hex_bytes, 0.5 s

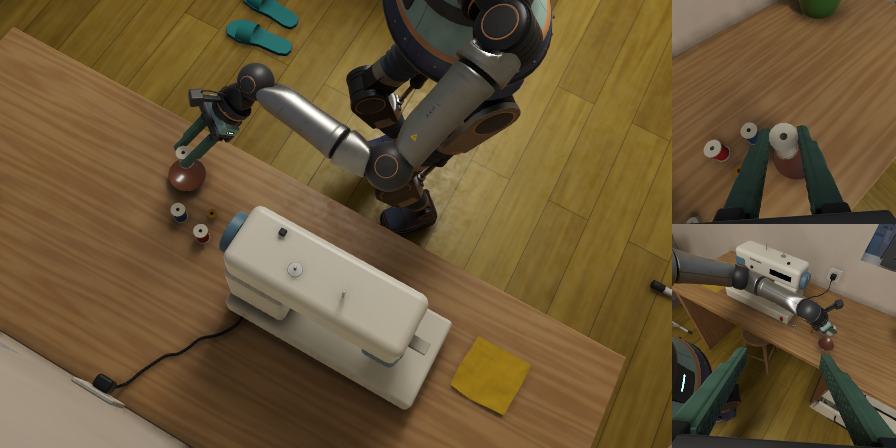R 12 862 918, -7 59 -80, -100 -3 6, 80. L -234 1197 581, -65 70 -31, -41 2 91, 29. Camera 2090, 5 94 34, 100 -6 0

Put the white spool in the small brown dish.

8008008008008008000006A08C69AF7D1808818FF8
